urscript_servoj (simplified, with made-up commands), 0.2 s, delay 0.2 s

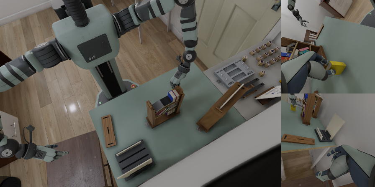R joints 116 82 64 96 56 -30 -96, 442 -362 141, -18 25 -95, 81 58 0, 38, tips 13 5 105, 13 74 105, 5 37 62, -8 34 56. L joints 137 39 -24 115 -32 -19 -122, 400 318 56, 26 3 -97, -15 99 -1, 3, tips 13 -29 104, 13 -53 105, 5 -38 53, -8 -36 47. Torso joints 698. Base. Camera 744 -22 891, -44 15 -89, 47 88 -9
right: servoj([2.0214, 1.4276, 1.1134, 1.6820, 0.9787, -0.5173, -1.6743])
right: rq_move(134)
right: set_thumb([0.013, 0.005, 0.105])
right: set_index([0.013, 0.074, 0.105])
right: set_middle([0.005, 0.037, 0.062])
right: set_ring([-0.008, 0.034, 0.056])
left: servoj([2.3931, 0.6862, -0.4269, 2.0017, -0.5599, -0.3393, -2.1219])
left: rq_move(245)
left: set_thumb([0.013, -0.029, 0.104])
left: set_index([0.013, -0.053, 0.105])
left: set_middle([0.005, -0.038, 0.053])
left: set_ring([-0.008, -0.036, 0.047])
set_torso([0.698])
set_base([0.000, 0.000, 0.0000])

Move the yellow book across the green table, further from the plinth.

right: set_index([0.012, 0.074, 0.105])
left: servoj([2.3674, 0.7068, -0.4129, 1.9787, -0.5684, -0.3474, -2.1184])
left: rq_move(255)
left: set_thumb([0.015, -0.041, 0.101])
left: set_index([0.015, -0.041, 0.101])
left: set_middle([0.005, -0.037, 0.053])
left: set_ring([-0.008, -0.035, 0.047])
set_base([0.000, 0.000, 0.0005])
